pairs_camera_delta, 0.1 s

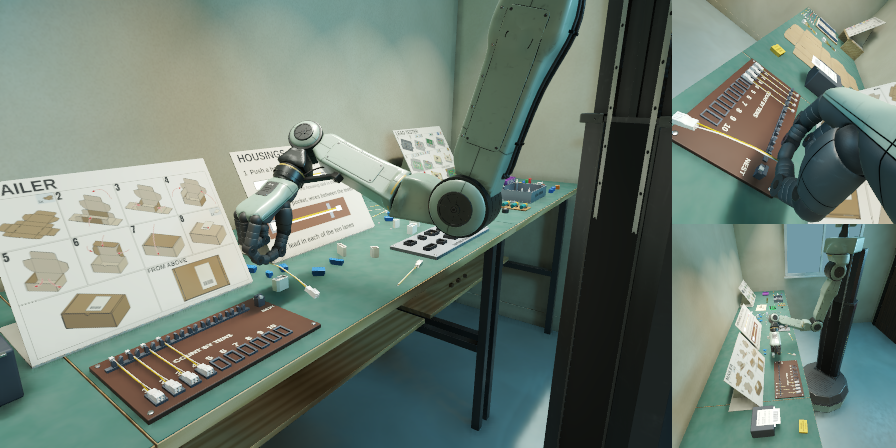R -134 76 835, -5 98 20, -67 11 -74, 0, tips 23 49 128, 27 63 130, 8 54 76, -13 52 68. Base. Camera 1157, -2 -96 -26

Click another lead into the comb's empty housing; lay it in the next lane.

position x=-14 y=+26 z=-7 rotation rx=-0.5 ry=-3.5 rz=-0.4 thumb thumb_x=+1 thumb_y=+11 thumb_z=-6 index index_x=+0 index_y=-10 index_z=-6 middle middle_x=+0 middle_y=+0 middle_z=+0 ring ring_x=+0 ring_y=-1 ring_z=+1 | base forward=+0 left=+0 turn_left=+0.0
